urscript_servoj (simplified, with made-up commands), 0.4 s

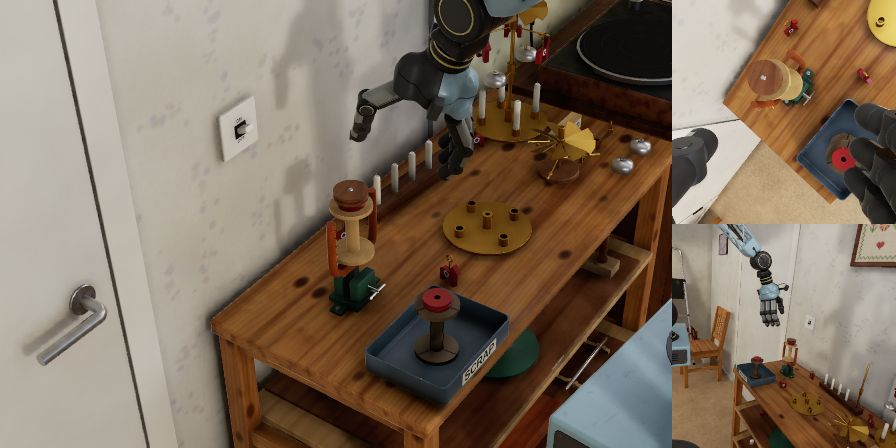R joints -12 -2 -12 131 0 26 141, 588 -1 352, 42 1 -91, -70 -63 -33, 109, tips 0 -67 176, 30 65 179, 0 66 178, -30 66 178. Torso joints 518. Camera -301 1046 1223, 57 -57 -59, -73 -68 -4
servoj([-0.2039, -0.0376, -0.2056, 2.2859, -0.0005, 0.4539, 2.4547])
rq_move(72)
set_thumb([0.000, -0.067, 0.176])
set_index([0.030, 0.065, 0.179])
set_middle([0.000, 0.066, 0.178])
set_ring([-0.030, 0.066, 0.178])
set_torso([0.518])

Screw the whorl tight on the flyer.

halt
